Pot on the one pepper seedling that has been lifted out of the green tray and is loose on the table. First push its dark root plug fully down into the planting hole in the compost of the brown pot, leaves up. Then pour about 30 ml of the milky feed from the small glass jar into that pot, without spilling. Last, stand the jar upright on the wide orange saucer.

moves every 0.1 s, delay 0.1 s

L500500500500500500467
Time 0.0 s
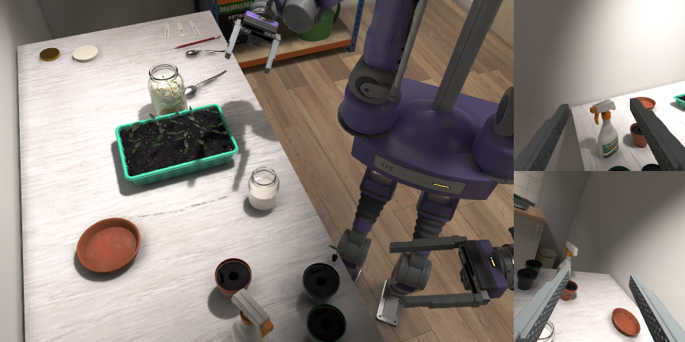C550 R495655458480507402406469517080e572595470 L553660333400507497497500600080e643599415

L499506505500501497500
L499515512499501493500
L498523520499502489500
L497530525499503485500
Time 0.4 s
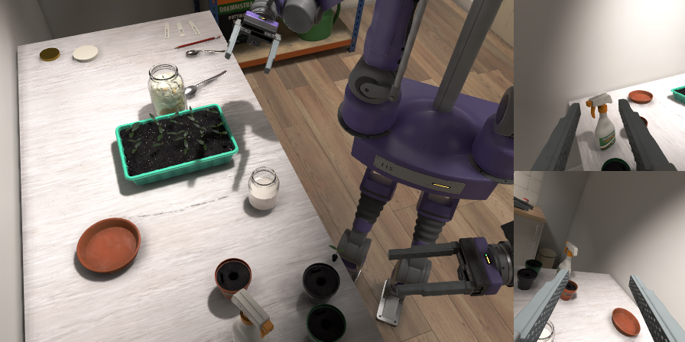C550 R495655458480507402406469517080e572595470 L553665338401516499499501600047e643599417

L497534527499503483500
L497535529498503482500
L498535529498503482500
L499534529499503482500
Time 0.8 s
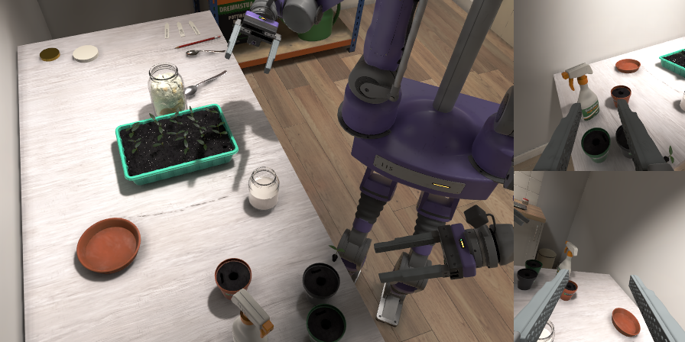C550 R495655458480507402406469517080e572595470 L551681351409541502504503600047e644597423

L499534528499503482500
L498534528498503482500
L498534528498503482500
L499534528499503482500
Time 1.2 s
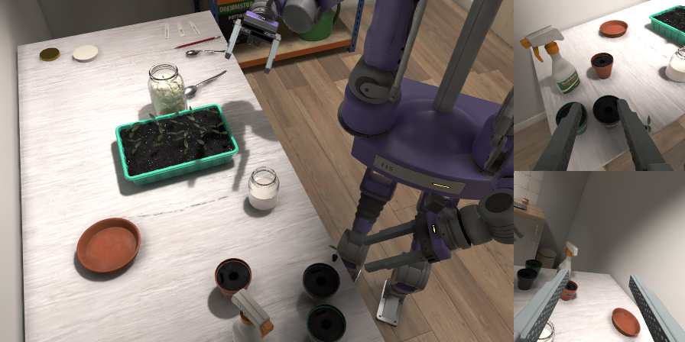C550 R495655458480507402406469517080e572595470 L551695363423563505509504599047e645596426

L500534529499503483500
L500534529499503483500
L500533528499503482500
L499533527499503482500
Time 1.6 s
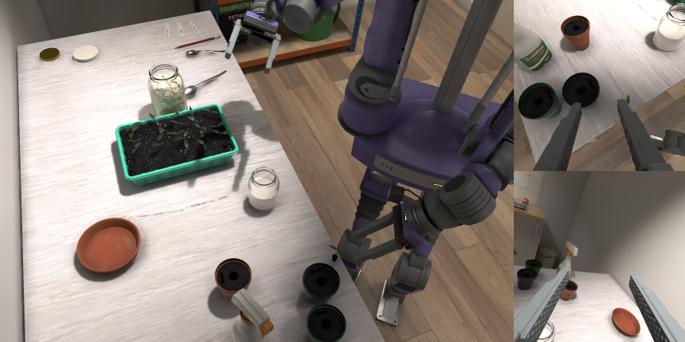C550 R495655458480507402406469517080e572595470 L550712377445583506515503599047e642597425

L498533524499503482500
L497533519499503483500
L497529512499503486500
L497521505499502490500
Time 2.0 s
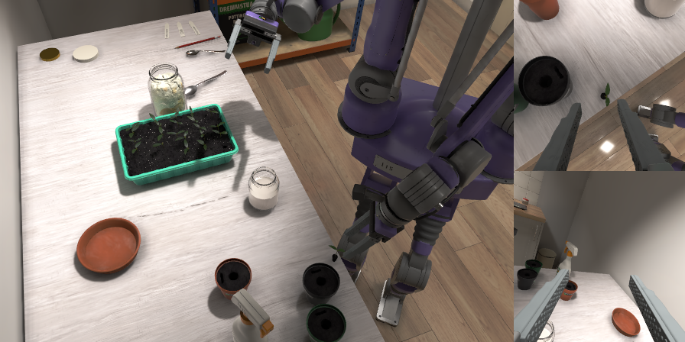C550 R495655458480507402406469517080e572595470 L549724384463593507519501598047e632600420

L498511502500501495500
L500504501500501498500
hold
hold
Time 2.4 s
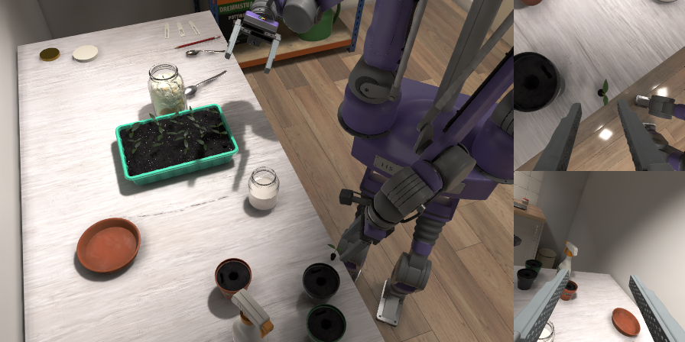C550 R495655458480507402406469517080e572595470 L549727384468595506521500598047e629601419

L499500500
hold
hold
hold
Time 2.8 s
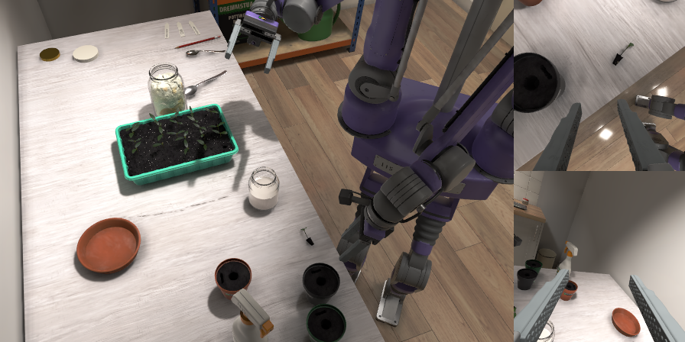C550 R495655458480507402406469517080e572595470 L549727384468595507521500598047e629601419

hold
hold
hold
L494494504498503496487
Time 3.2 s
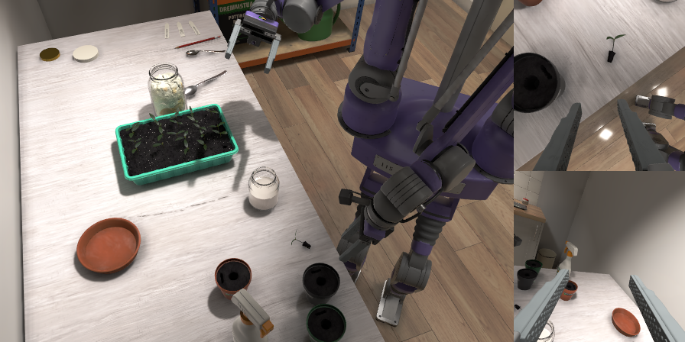C550 R495655458480507402406469517080e572595470 L549727384469595506521500598047e629601419

L487488508496506491500
L482487511495508488500
L480489512495509486500
L478494513494510486500
